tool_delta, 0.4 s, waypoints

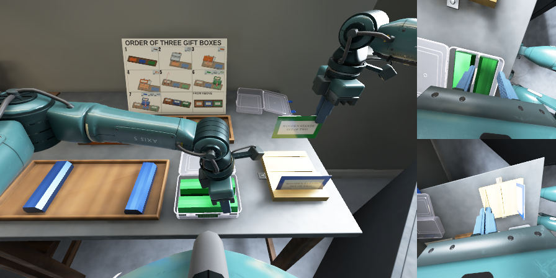R 299 300 405, 1 100 0, 1 0 -100, 1. L 43 430 244, 18 98 1, 3 0 -100, 50. Base. Head 0 43. Camera 477, 0 68 73, 100 0 0

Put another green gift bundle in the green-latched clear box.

R500500500500500500501 L509496463507499501540 B500500500
